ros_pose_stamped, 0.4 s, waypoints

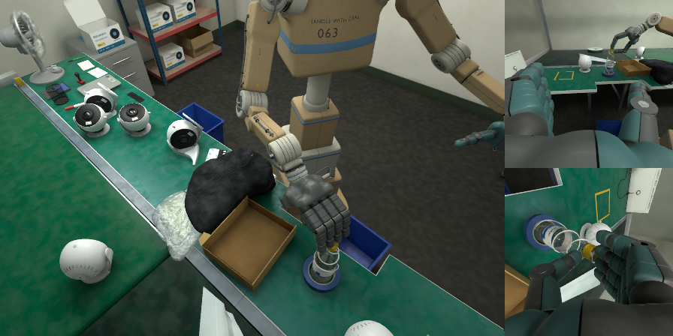R 701 -256 238, 72 25 -64, 60 22 77, 25, tips 0 -27 180, 43 23 183, 14 23 183, -14 23 183, -43 23 183. L 589 356 268, 50 -86 -7, -87 -50 1, 156, tips 0 97 180, 43 -93 183, 14 -93 183, -14 -93 183, -43 -93 183. Camera 1030 -519 966, -65 13 -75, 23 97 -4
right_pose: {position: {x: 0.7013, y: -0.2565, z: 0.2379}, orientation: {x: 0.520, y: 0.742, z: 0.344, w: 0.247}}
right_gripper: {position: 0.0250}
right_thumb: {thumb_x: 0.0000, thumb_y: -0.0275, thumb_z: 0.1804}
right_index: {index_x: 0.0427, index_y: 0.0233, index_z: 0.1834}
right_middle: {middle_x: 0.0142, middle_y: 0.0233, middle_z: 0.1834}
right_ring: {ring_x: -0.0142, ring_y: 0.0233, ring_z: 0.1834}
right_little: {little_x: -0.0427, little_y: 0.0233, little_z: 0.1834}
left_pose: {position: {x: 0.5890, y: 0.3561, z: 0.2675}, orientation: {x: 0.635, y: -0.363, z: 0.589, w: 0.344}}
left_gripper: {position: 0.1564}
left_thumb: {thumb_x: 0.0000, thumb_y: 0.0966, thumb_z: 0.1802}
left_index: {index_x: 0.0427, index_y: -0.0934, index_z: 0.1834}
left_middle: {middle_x: 0.0142, middle_y: -0.0934, middle_z: 0.1834}
left_ring: {ring_x: -0.0142, ring_y: -0.0934, ring_z: 0.1834}
left_little: {little_x: -0.0427, little_y: -0.0934, little_z: 0.1834}

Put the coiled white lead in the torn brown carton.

right_pose: {position: {x: 0.6976, y: -0.2579, z: 0.2428}, orientation: {x: 0.520, y: 0.742, z: 0.344, w: 0.247}}
right_gripper: {position: 0.0110}
right_thumb: {thumb_x: 0.0000, thumb_y: -0.0200, thumb_z: 0.1804}
right_index: {index_x: 0.0427, index_y: 0.0158, index_z: 0.1834}
right_middle: {middle_x: 0.0142, middle_y: 0.0158, middle_z: 0.1834}
right_ring: {ring_x: -0.0142, ring_y: 0.0158, ring_z: 0.1834}
right_little: {little_x: -0.0427, little_y: 0.0158, little_z: 0.1834}
left_pose: {position: {x: 0.5889, y: 0.3560, z: 0.2677}, orientation: {x: 0.635, y: -0.364, z: 0.589, w: 0.343}}
